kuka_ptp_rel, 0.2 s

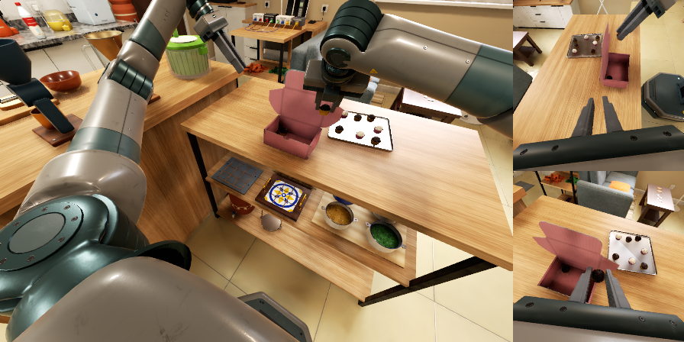R joints 99 2 -79 95 -119 94 78, 659 149 171, 62 14 -77, 21 -98 0, 32. L joints 88 55 -47 61 -76 107 -56, 678 470 214, 20 -58 -79, -94 -33 0, 20. Torso joints 537. Base. Camera 122 46 441, 57 37 -74, 54 -84 0

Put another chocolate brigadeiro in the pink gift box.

R: PTP_REL {A1 -1.71, A2 -5.85, A3 -2.70, A4 -6.07, A5 -3.32, A6 0.38, A7 4.60}
R: GRIP(30.6)
L: PTP_REL {A1 0.00, A2 0.01, A3 0.01, A4 0.13, A5 0.01, A6 -0.02, A7 0.11}
